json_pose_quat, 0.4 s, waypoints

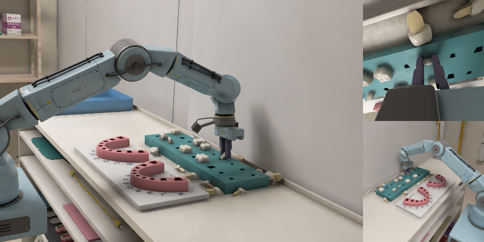R 732 -89 49, 2 -8 -100, -2 -100 8, 16. Base. Camera -87 -1200 471, 50 84 -23, 87 -50 6
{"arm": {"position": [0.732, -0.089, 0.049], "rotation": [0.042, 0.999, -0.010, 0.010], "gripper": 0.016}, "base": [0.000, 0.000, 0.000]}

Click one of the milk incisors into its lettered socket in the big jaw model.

{"arm": {"position": [0.732, -0.089, 0.089], "rotation": [0.037, 0.999, -0.007, 0.014], "gripper": 0.000}, "base": [0.000, -0.001, 0.000]}
